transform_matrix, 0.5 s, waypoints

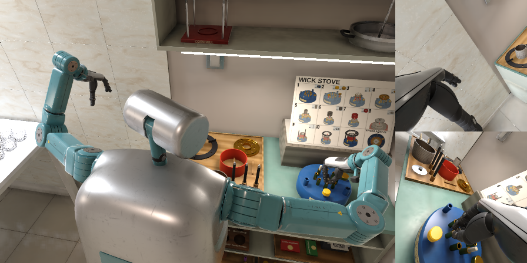R 472 -517 116, 1 0 -100, 62 79 0, 0, tips 15 37 125, 24 51 126, 6 51 125. L 432 449 357, 0 0 -100, -100 0 0, 96, tips 15 12 123, 21 -106 124, 4 -106 125. Base. Camera -368 -271 940, 74 26 -62, 32 -95 -2
right matrix: -0.787 0.617 0.007 0.472 0.617 0.787 0.001 -0.517 -0.005 0.005 -1.000 0.116; gripper: 0.000; thumb: 0.015 0.037 0.125; index: 0.024 0.051 0.126; middle: 0.006 0.051 0.125
left matrix: 0.000 -1.000 0.000 0.432 -1.000 0.000 0.000 0.449 0.000 0.000 -1.000 0.357; gripper: 0.096; thumb: 0.015 0.012 0.123; index: 0.021 -0.106 0.124; middle: 0.004 -0.106 0.125
base: 0.000 0.000 0.000

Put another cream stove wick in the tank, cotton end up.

right matrix: -0.786 0.618 0.007 0.472 0.618 0.786 0.000 -0.517 -0.005 0.005 -1.000 0.130; gripper: 0.020; thumb: 0.015 0.029 0.124; index: 0.023 0.065 0.126; middle: 0.006 0.064 0.126
